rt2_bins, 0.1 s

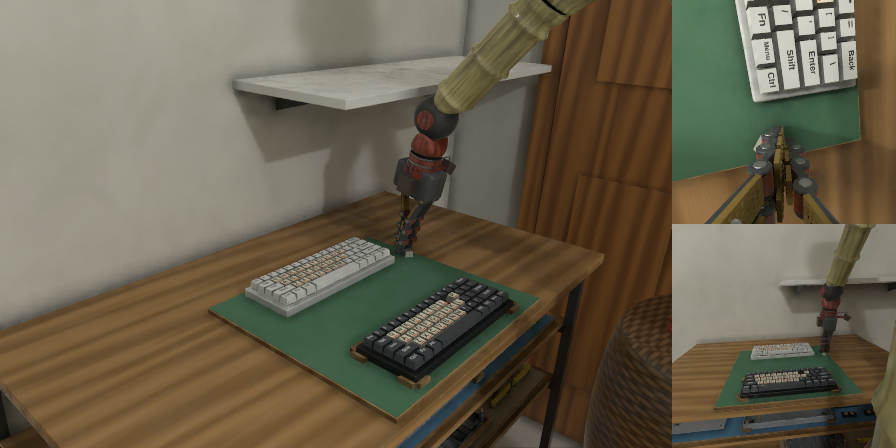R 614 123 32, 20 4 -98, 98 9 20, 0. Camera -173 912 512, 73 -57 -37, -61 -79 2

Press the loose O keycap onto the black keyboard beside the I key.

0 121 127 128 127 134 128 255
